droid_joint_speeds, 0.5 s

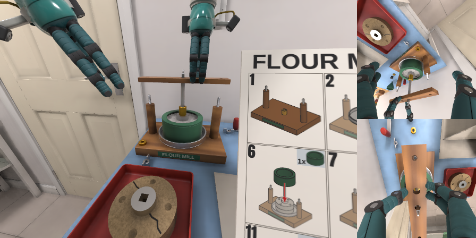R joints 121 53 -108 83 -59 75 68, 522 -160 1040, -1 2 -100, -92 39 2, 33, tips 0 -25 145, 12 25 146, -12 25 146. L joints 106 61 -86 104 -73 57 84, 488 62 1037, 16 -40 -90, 93 37 0, 126, tips 0 82 141, 12 -81 142, -12 -81 142. Torso joints 479. Base. Head -14 24. Camera 198 -23 1067, 88 -23 -41, -25 -97 0

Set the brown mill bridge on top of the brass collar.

[-0.02, -0.01, -0.02, 0.04, -0.04, -0.05, 0.04, 0.85, 0.000, 0.000, 0.000, 0.000, 0.000, 0.000, 0.000, 0.000, 0.000, 0.00, 0.00, 0.00, 0.00, 0.00, 0.00, 0.00, 0.00, 0.000, 0.000, 0.000, 0.000, 0.000, 0.000, 0.000, 0.000, 0.000, 0.000, 0.000, 0.000, 0.000, 0.00, 0.00]
